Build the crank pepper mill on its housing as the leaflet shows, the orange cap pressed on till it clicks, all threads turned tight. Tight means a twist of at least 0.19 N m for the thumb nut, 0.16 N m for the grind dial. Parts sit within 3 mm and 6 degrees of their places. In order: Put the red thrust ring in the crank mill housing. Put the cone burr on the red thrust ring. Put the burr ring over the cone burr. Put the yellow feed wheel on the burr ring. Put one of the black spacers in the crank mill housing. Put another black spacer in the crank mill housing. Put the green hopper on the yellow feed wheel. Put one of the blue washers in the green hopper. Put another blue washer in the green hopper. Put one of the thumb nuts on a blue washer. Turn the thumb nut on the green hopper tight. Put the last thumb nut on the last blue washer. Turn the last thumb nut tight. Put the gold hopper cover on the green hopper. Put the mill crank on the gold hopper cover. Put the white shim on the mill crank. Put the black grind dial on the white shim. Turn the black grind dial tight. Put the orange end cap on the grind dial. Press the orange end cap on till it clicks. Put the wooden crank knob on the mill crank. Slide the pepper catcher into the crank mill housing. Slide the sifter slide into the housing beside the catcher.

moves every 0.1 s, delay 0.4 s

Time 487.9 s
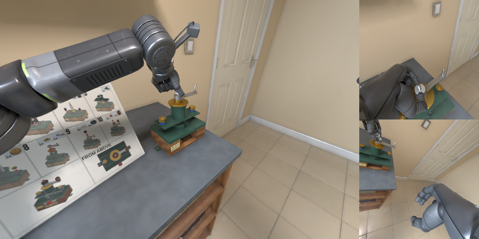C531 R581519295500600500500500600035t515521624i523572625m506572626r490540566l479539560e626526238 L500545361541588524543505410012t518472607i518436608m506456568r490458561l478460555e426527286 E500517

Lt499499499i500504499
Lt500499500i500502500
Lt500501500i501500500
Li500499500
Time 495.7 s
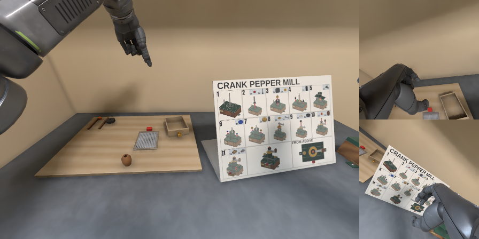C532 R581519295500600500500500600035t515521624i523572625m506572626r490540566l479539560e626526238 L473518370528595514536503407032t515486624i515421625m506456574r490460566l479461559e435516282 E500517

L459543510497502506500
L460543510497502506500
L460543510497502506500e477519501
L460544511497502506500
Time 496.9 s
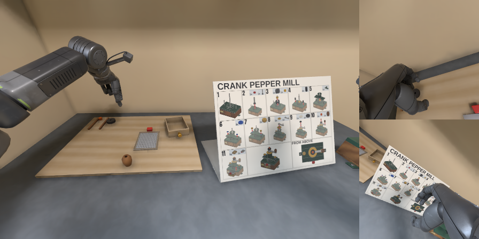C531 R581520295500600500500500600035t515521624i523572625m506572626r490540566l479539560e627526238 L433563382508600503529500404032t515486624i515421625m506456574r490460566l479461559e411540285 E500517

L492515501500500502500
hold
hold
hold
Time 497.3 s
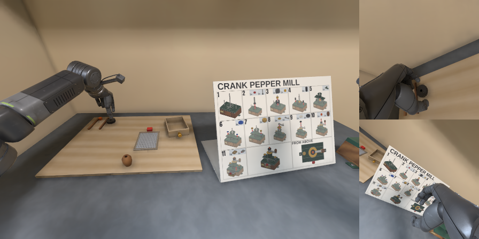C531 R581520295500600500500500600035t515521624i523572625m506572626r490540566l479539560e627526238 L420579385501600500527500404032t515486624i515421625m506456574r490460566l479461559e408547286 E500517

L500499499
hold
hold
L501499499
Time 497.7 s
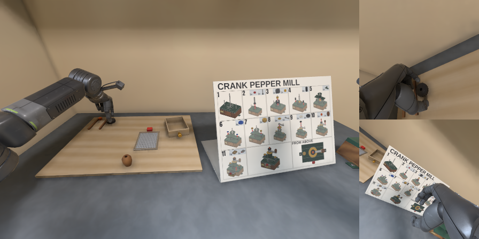C531 R581520295500600500500500600035t515521624i523572625m506572626r490540566l479539560e627526238 L418582386500600500527500404032t515486624i515421625m506456574r490460566l479461559e408548286 E500517

hold
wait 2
L493506502
L487512505
L488515504e502506502
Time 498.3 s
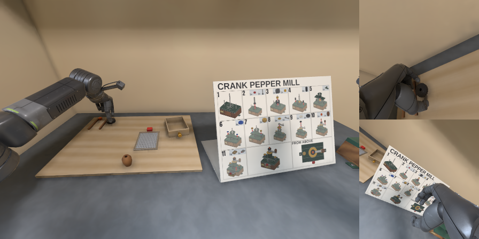C531 R581520295500600500500500600035t515521624i523572625m506572626r490540566l479539560e627526238 L419582386500600500527500404032t515486624i515421625m506456574r490460566l479461559e408548286 E500517

L494512502e500504500
L498507499
hold
hold
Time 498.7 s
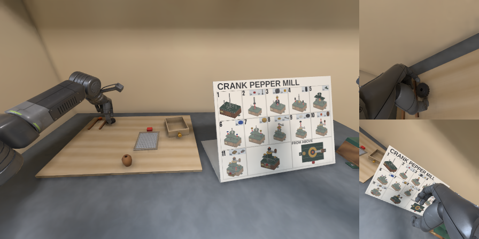C531 R581519295500600500500500600035t515521624i523572625m506572626r490540566l479539560e627526238 L416586387500600499527499404032t515486624i515421625m506456574r490460566l479461559e409549287 E500517

hold
L500499499
Lt500495500i500505500
hold
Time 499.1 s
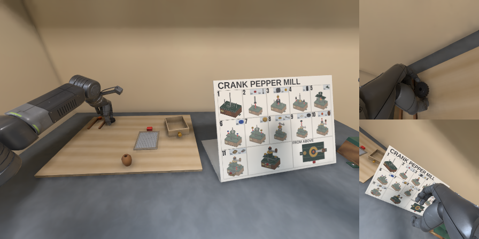C532 R581519295500600500500500600035t515521624i523572625m506572626r490540566l479539560e627526238 L415587387500600500527500404032t515486624i515421625m506456574r490460566l479461559e408550286 E500517

Lt500495500i500505500
Lt500496500i500505500
Lt500496500i500505500
Li500505500
Lt500501500i500501500
Lt500497500i500505499
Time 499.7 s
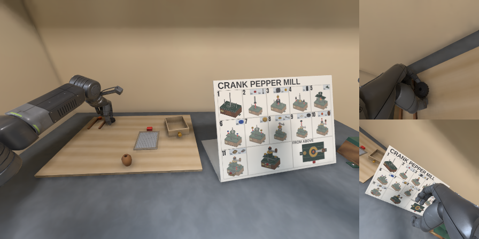C532 R581519295500600500500500600035t515521624i523572625m506572626r490540566l479539560e627526238 L415588387500600500527500404025t515481624i515426625m506456574r490460566l479461559e408550286 E500517

Lt500492499i501509498m500500497r500500497l500500498
Lt501488498i501512498l501500497
L500496499i501511498m500500497r500500497
L500490498t501487498i501512498m500500497r500500497l501499497
L505481496501501500500m500500497r500500497
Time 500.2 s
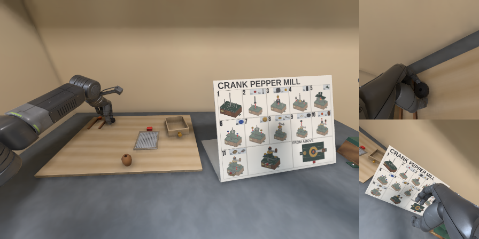C532 R581519295500600500500500600035t515521624i523572625m506572626r490540566l479539560e627526238 L415587387500600500527500404023t515480624i515428626m506456574r490460566l479461559e408550286 E500517

L512473491500503500500m500500497l500500498
L522468486500506500500i502512497m500500497r500500497l500500498
L532465481500509499500
L538465478500510500500m500500497r500499497l500499498
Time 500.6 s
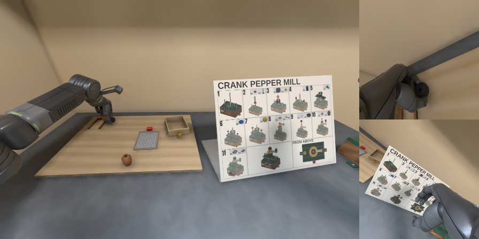C532 R581519295500600500500500600035t515521624i523572625m506572626r490540566l479539560e627526238 L415585387500600500527500404021t515478624i515430626m506456570r490460562l479460556e409548286 E500517

L539465477500510500500e499481495
L539465477500510500500
L539465477500510499500m500499498r499499499l500499499
L540465478499510499500
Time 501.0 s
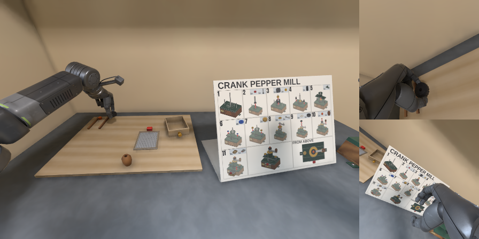C532 R581519295500600500500500600035t515521624i523572625m506572626r490540566l479539560e627526238 L425573382500600500518500402021t515478625i515430625m506456566r490460559l479460553e406543284 E500517

L539465478499510500500
L540465477500510500500r500499499
L539465477500510500500
L539464477500510500500e516480498
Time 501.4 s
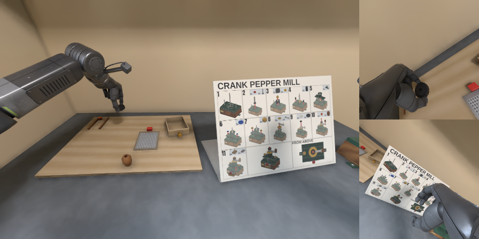C531 R581519295500600500500500600035t515521624i523572625m506572626r490540566l479539560e627526238 L439562374500600501507501400021t515478625i515430625m506456564r490459557l478459552e406538282 E500517

L539464477500510500500
L539465477500510500500
L539465478499510499500
L537466478499510499500
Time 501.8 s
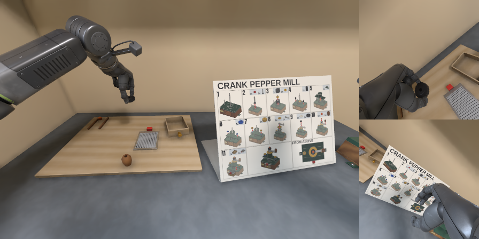C532 R581519295500600500500500600035t515521624i523572625m506572626r490540566l479539560e627526238 L456547365500600500491500400021t515478625i515430625m506455563r490458556l478458551e412529282 E500517

L536466478500510499500
L532470480500509500500
L526476484500507500500
L516485490500504500500
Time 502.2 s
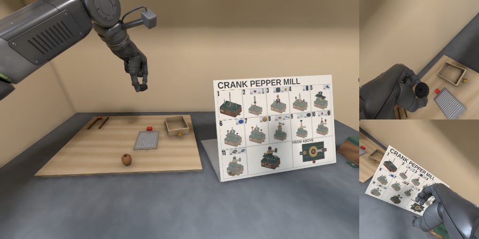C532 R581519295500600500500500600035t515521624i523572625m506572626r490540566l479539560e626526238 L470534357500600500479500402021t515478625i515430625m506455563r490458556l478458551e418523282 E500517

L506492495
hold
hold
hold
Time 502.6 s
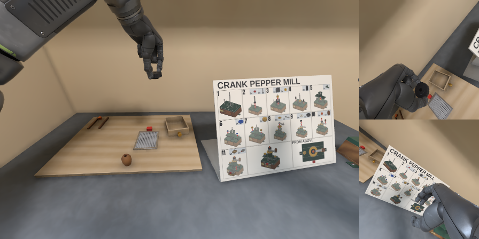C532 R581519295500600500500500600035t515521624i523572625m506572626r490540566l479539560e626526238 L484523350500600500467500405021t515478625i515430625m506455563r490458556l478458551e428517281 E500517

hold
hold
hold
L498499499
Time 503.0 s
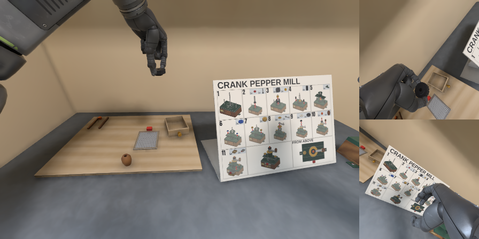C532 R581519295500600500500500600035t515521624i523572625m506572626r490540566l479539560e626526238 L485521349500600500466500406021t515478625i515430625m506455563r490458556l478458551e430516281 E500517

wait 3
B501497497
B502487487
B504474472
B505460458
B506449447
B507442441
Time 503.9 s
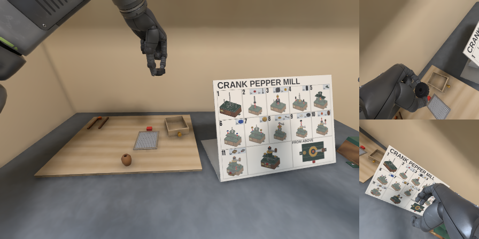C532 R581519295500600500500500600035t515521624i523572625m506572626r490540566l479539560e628526238 L485521349501600500466500406021t515478625i515430625m506455563r490458556l478458551e432516282 E500517

B507441439
B507444441
B506451448
B505461459
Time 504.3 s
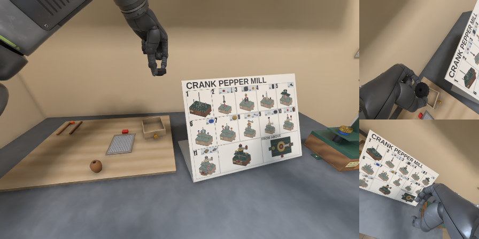C532 R582519295500600500500500600035t515521624i523572625m506572626r490540566l479539560e628526238 L486521349501600500466500406021t515478625i515430625m506455563r490458556l478458551e431516281 E500517

B503473472
B502487486
B504492489
B509484479
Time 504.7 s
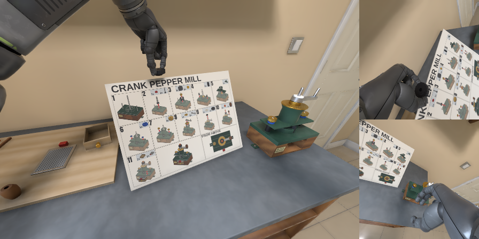C532 R581519295499600500500500600035t515521624i523572625m506572626r490540566l479539560e625525238 L485521348500600500466499406021t515478625i515430625m506455563r490458556l478458551e428516280 E500517

B517470461
L511501501500501501500 B523457446
Lt502488497 B527448435
B527444432
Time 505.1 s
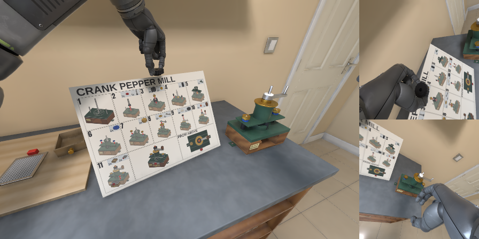C532 R580519295500600500500500600035t515521624i523572625m506572626r490540566l479539560e625525239 L484521349500600500466500406021t515478625i515430625m506455563r490458556l478458551e428516281 E500517

B527445432
B524452440
B520462451
B513474467
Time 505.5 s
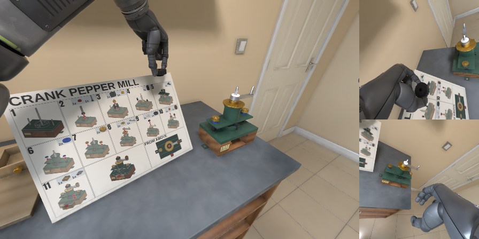C532 R582519295500600499500501600035t515521624i523572625m506572626r490540566l479539560e627526238 L486522349500600500466500406021t515478625i515430625m506455563r490458556l478458551e430516281 E500517

B506489485
hold
hold
hold
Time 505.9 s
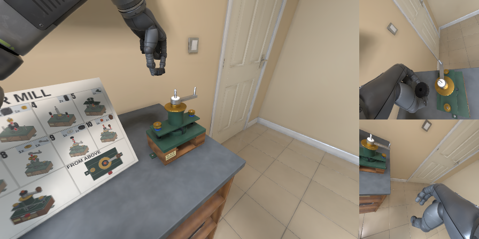C532 R581519294500600500500500600035t515521624i523572625m506572626r490540566l479539560e625525238 L485521348500600500466500406021t516479624i515430625m506455563r490458556l478458551e427516280 E500517

hold
hold
hold
hold
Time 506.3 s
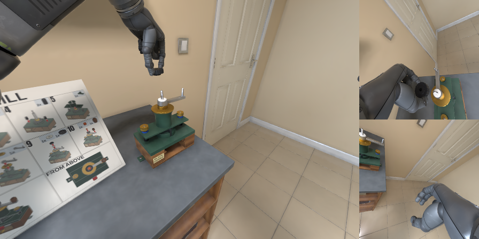C532 R580518295501600500499500600035t515521624i523572625m506572626r490540566l479539560e627525239 L484521348501600500466500406021t516479624i515430625m506455563r490458556l478458551e429516281 E500517

hold
hold
hold
L501506498499500501500
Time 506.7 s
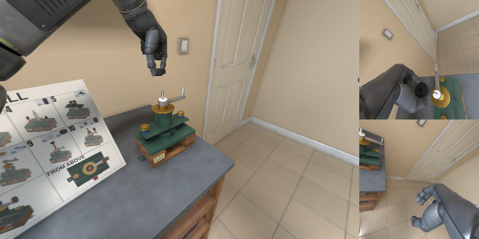C532 R581519295500600500500500600035t515521624i523572625m506572626r490540566l479539560e626526238 L485521349500600500466500406021t516479624i515430625m506455563r490458556l478458551e429516281 E500517

L503513498
L503518497498501502500
L503518497498501502500
L503516497498501502500
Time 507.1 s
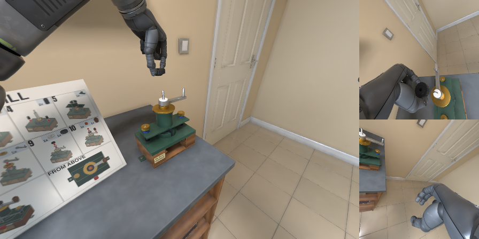C532 R581519295500600500500500600035t515521624i523572625m506572626r490540566l479539560e626526238 L485521349500600500466500406021t516479624i515430625m506455563r490458556l478458551e429516281 E500517

L502512498
L501505498499500501500
Lt500488498i501511498
hold
